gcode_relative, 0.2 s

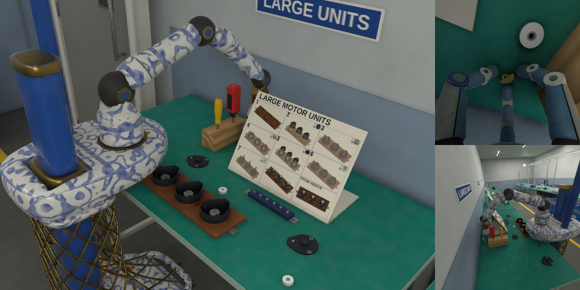R 608 -106 15, 0 0 -100, 12 99 0, 34, tips 0 -25 147, 22 12 147, -21 12 146. Base. Camera -548 -1073 871, 60 62 -51, 72 -69 1

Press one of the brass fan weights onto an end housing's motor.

G91 G1 X0.5 Y0.0 Z4.5
